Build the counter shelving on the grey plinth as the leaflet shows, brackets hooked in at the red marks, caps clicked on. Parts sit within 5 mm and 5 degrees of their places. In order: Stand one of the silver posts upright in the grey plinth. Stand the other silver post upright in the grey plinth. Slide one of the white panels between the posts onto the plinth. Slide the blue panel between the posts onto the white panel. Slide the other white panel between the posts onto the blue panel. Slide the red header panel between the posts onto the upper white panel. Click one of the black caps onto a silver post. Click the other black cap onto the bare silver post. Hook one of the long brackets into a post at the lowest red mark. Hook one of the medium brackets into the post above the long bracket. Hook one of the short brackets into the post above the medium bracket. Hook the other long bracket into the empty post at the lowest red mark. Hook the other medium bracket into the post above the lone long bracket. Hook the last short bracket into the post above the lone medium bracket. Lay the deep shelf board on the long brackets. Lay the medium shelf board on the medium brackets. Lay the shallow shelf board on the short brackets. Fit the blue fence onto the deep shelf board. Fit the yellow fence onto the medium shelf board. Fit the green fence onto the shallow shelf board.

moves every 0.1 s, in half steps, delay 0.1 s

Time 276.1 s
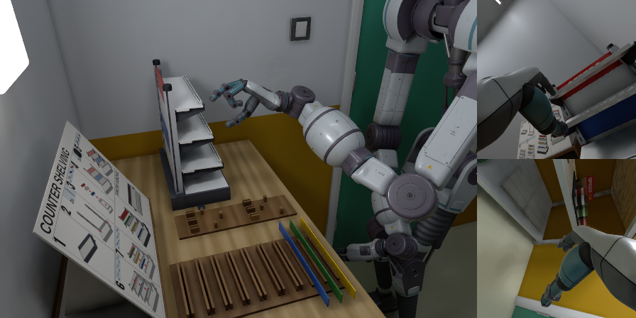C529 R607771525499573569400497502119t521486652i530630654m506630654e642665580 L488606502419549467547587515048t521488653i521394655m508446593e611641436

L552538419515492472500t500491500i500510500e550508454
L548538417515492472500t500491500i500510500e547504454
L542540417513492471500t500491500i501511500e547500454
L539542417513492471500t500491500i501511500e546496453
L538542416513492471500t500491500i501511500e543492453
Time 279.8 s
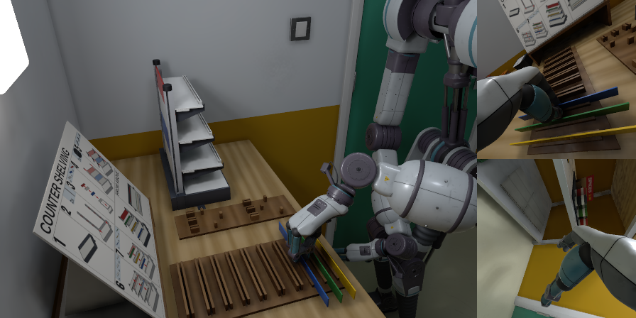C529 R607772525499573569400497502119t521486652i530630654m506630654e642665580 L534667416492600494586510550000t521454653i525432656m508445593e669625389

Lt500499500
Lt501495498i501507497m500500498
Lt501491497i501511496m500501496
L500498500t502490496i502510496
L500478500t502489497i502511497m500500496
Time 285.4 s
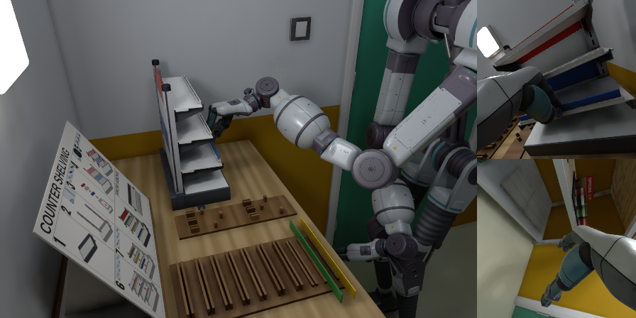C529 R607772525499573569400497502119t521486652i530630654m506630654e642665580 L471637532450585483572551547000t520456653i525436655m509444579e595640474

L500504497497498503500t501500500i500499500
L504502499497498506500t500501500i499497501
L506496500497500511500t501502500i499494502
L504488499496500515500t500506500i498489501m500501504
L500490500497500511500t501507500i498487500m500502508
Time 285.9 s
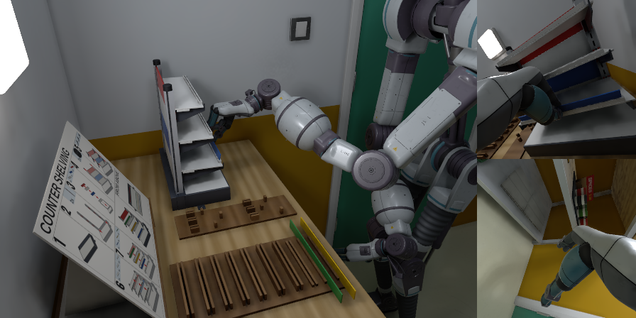C529 R607772525499573569400497502119t521486652i530630654m506630654e642665580 L471636531445582481569557546000t521460653i525434655m509444579e596640472

L497498500t501503500i499490500m500502509
L496502499t501499500i500496499m500500507
L497502500t500497500i500499499m500500506
L500502500t500497500m500500503
L503500500t500497500m500500502
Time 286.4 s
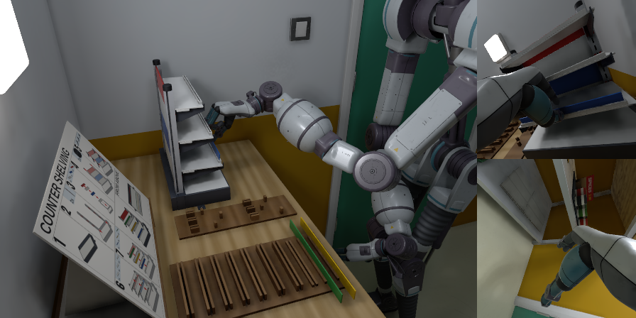C529 R607772525499573569400497502119t521486652i530630654m506630654e642665580 L471636531442579481567559545007t521462653i524425655m509446591e596640471

L504500501t500497500m500500501
L504500501
L506496503m500500501
L507492502
L513484504
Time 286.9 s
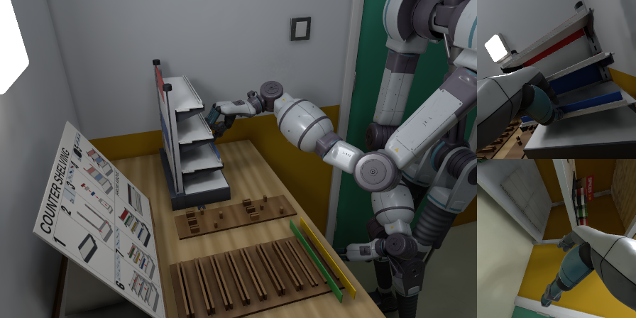C529 R607772525499573569400497502119t521486652i530630654m506630654e642665580 L472635532442579481567559545004t521459653i524425655m509446593e596641471

L520480506
L531480509e504502496
L538484510
L534488509
L527492507
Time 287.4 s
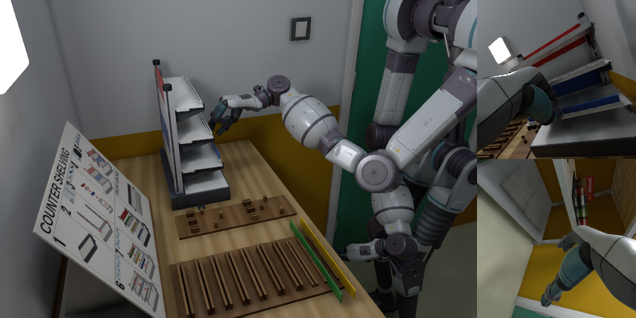C529 R607772525499573569400497502119t521486652i530630654m506630654e642665580 L479630534442579481567559545004t521459653i524425655m509446593e598642471

L513494504
hold
hold
L500500500
L503500497
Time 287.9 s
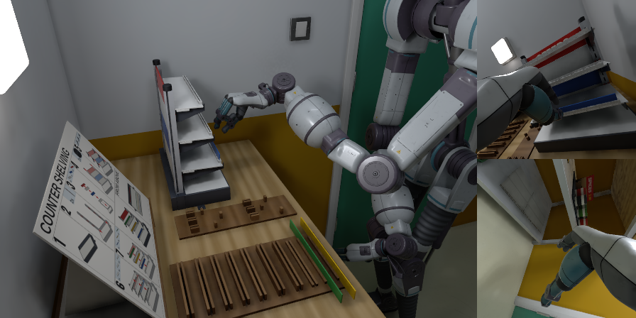C529 R607772525499573569400497502119t521486652i530630654m506630654e642665580 L482629535442579481567559545004t521459653i524425655m509446593e599642472

L510504482501500496500
L520508461503500489500
L532512438505502482500e520510455
L539514423505502479500e526510441
L544514413506502477500e532512438
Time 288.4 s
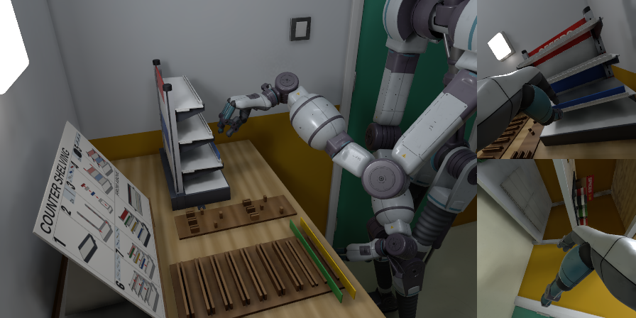C529 R607772525499573569400497502119t521486652i530630654m506630654e642665580 L488631525450585483572551546004t521459653i524425655m509446593e604645462

L547516410507502476500e538512438
L548518409506502477500e541510438
L549516410505500479500e541506438
L549520410505500479500e543504438
L548520412506502480500e548504437
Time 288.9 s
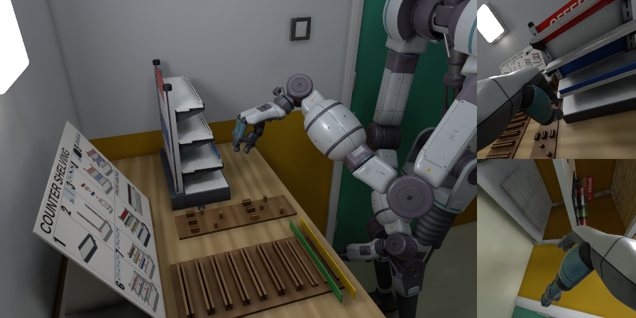C529 R607772525499573569400497502119t521486652i530630654m506630654e642665580 L502636500468594489582533548004t521459653i524425655m509446593e616647445

L549520410506502483500e552502436
L551522412504502485500e556500434
L551520412503502486500e556496434
L551520412503500486500e560492436
L551522412504500487500e565490435
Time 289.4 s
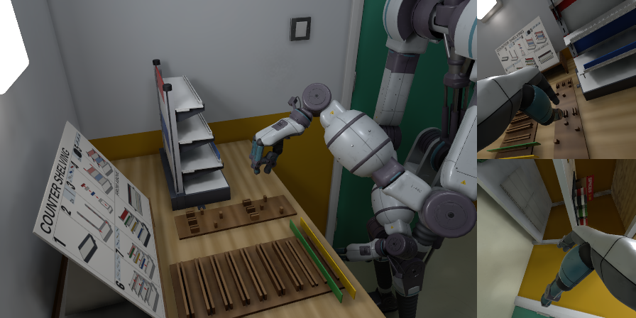C529 R607772525500573569400497502119t521486652i530630654m506630654e642665580 L517642476482598495586518547004t521459653i524425655m509446593e632647427

L551522412503500489500e567486435
L551526412502500490500e572484436
L549520413502500493500e573478437
L549520413500500494500
L551522412497498494500
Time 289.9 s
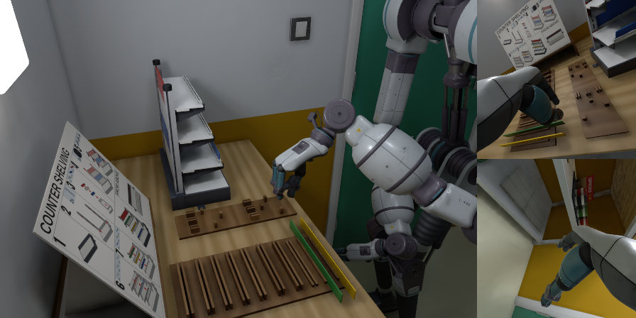C529 R607772525499573569400497502119t521486652i530630654m506630654e642665580 L531649452491600497588509547004t521459653i524424655m509446593e653642409

L551520412
L549522413497498497500
L548522417497498497500e579458449
L544518424497498497500e571456456
L535514441e556466468
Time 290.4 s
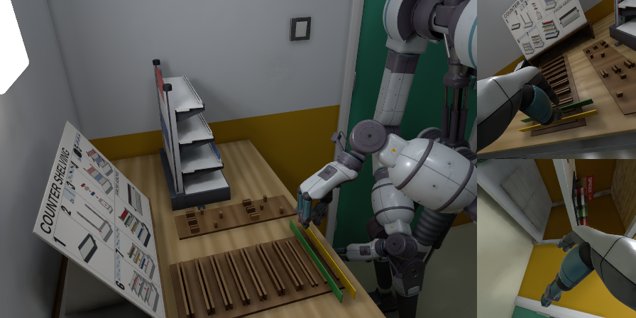C529 R607772525500573569400497502119t521486652i530630654m506630654e642665580 L545654428494600495587508548004t521459653i524424655m509446593e675632396

L525510459499498499500e539476479
L513508479
hold
hold
hold
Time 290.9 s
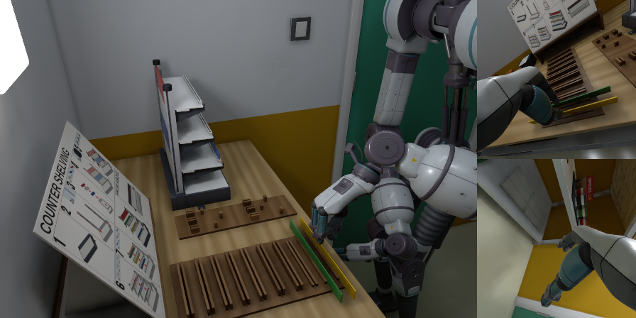C529 R607772525499573569400497502119t521486652i530630654m506630654e642665580 L550656421495600494587507549004t521459653i524424655m509446593e680628393

L500522497499498501500
L500544497
L500552497499498501500
L499542499
L500524500
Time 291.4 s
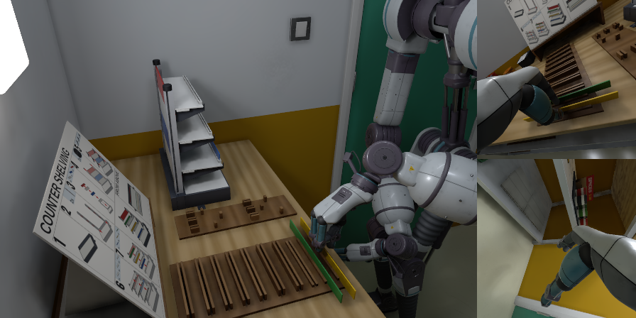C529 R607772525499573569400497502119t521486652i530630654m506630654e642665580 L550665420494600493586508550004t521459653i524424655m509446593e683631396

hold
L500500500
hold
Lt500498500i500501500
Lt500494500i500504500
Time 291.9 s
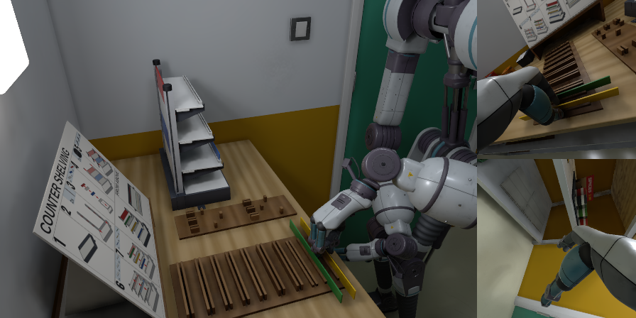C529 R607772525499573569400497502119t521486652i530630654m506630654e642665580 L550667420494600493586509550003t521459653i524425655m509446593e683632397

L501502501
Lt500495500i501505500
L501502501t500495500i501505500
L501502499t500495500i501505500
L501504499i500505500
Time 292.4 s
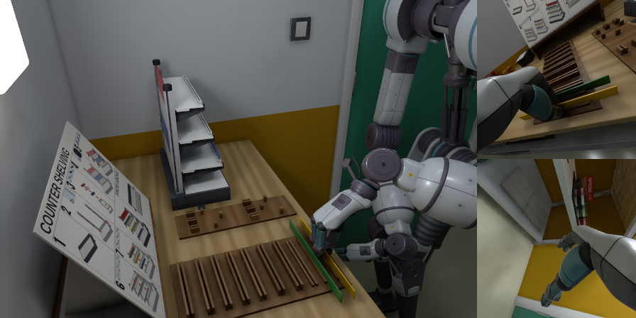C529 R607772525499573569400497502119t521486652i530630654m506630654e642665580 L550667421494600493586509550000t521452654i525431655m509446593e684632397

L500502500t500496498i500503499m500500499
Lt501492497i501507497m500500497
Lt501489496i502510496m500501496
L500498500m500500496
L500480500i502510496m500500496
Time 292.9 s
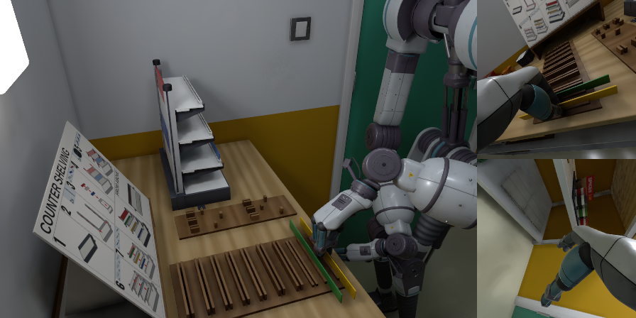C529 R607772525499573569400497502119t521486652i530630654m506630654e642665580 L550667421494600493586509550000t521450653i525432655m509446590e684632397

L499456501m500500496
L491432511500500503500m500500496e471488484
L480422525500502503500e453494489
L461436549499504504500m500500496
L444454571496504507500
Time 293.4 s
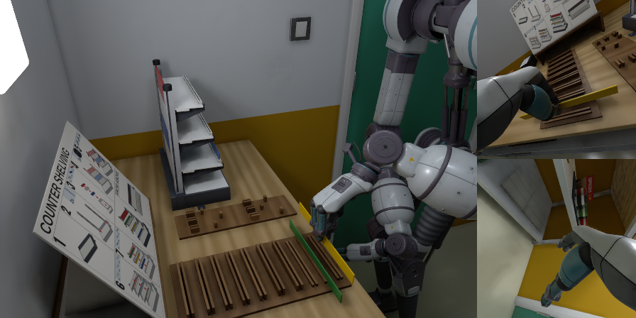C529 R607771525499573569400497502119t521486652i530630654m506630654e642665580 L547652424491599493586511550000t521450653i525432655m509446584e674631396

L438470582496504507500m500500497
L438468585496504510500m500499498
L444468585496504513500
L448468587497502514500m500498498e426530553
L452466588497500517500e431526556
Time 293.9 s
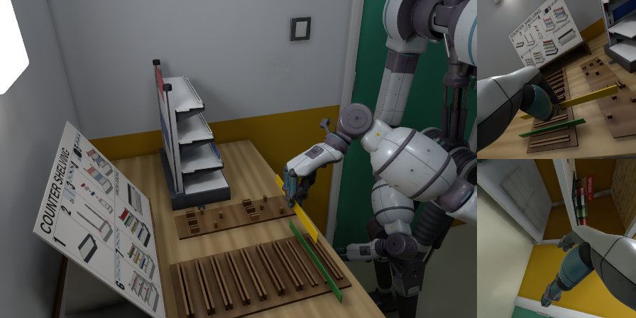C529 R607772525499573569400497502119t521486652i530630654m506630654e642665580 L530642447482598489586521546000t521450653i525432655m509445580e650642410

L453464590497500520500e437526561
L456464590498498521500e442526564
L459466590498498521500e445524567
L459464590497498520500e441518568
L458462591495498518500e440512570
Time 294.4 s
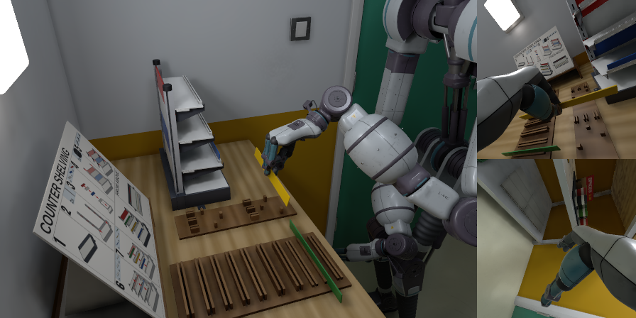C529 R607772525499573569400497502119t521486652i530630654m506630654e642665580 L517632472465593486581537546000t521450653i525432655m509444578e633648428

L456462590497500517500e438508571
L456462590497500514500e435502571
L455464588498498510500e434496573
L455458588498498510500e432490574
L455460588498500507500e432486574
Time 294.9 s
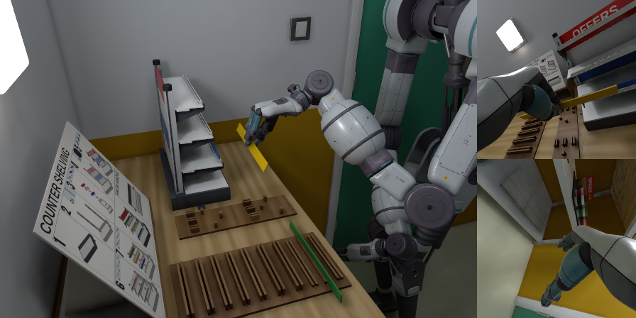C529 R606771525499573569400497502119t521486652i530630654m506630654e642665580 L504621496454587483574549546000t521450653i525432655m509444578e614647448

L455462588500500506500e432482577
L453456587e432474577
L455456588500500503500e435468580
L453458587499500501500e438466580
L449462583499500501500e442462575
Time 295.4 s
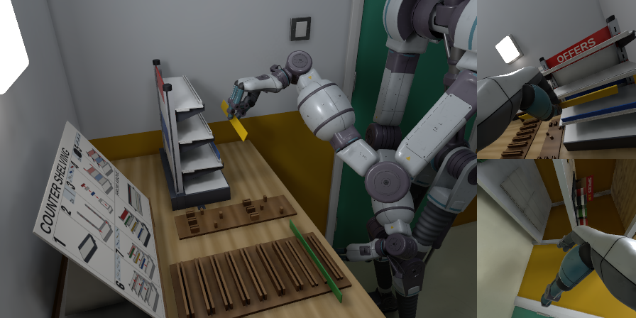C529 R607772525499573569400497502119t521486652i530630654m506630654e642665580 L491610520451585482572552546000t521450653i525432655m509444578e596640470

L435474563e445458553
L426486538500500503500e440446510
L435502510e455458488
L451508492e479478487
L476508490
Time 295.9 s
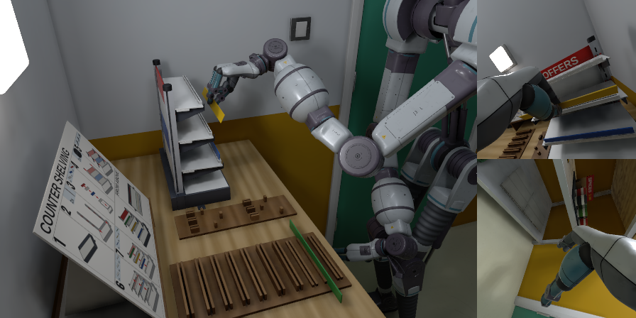C529 R607772525499573569400497502119t521486652i530630654m506630654e642665580 L473605532450584480571553546000t521450653i525432655m509444578e583629475

L494500494t502490497
hold
hold
L493516498500502497500
L487530498499504496500
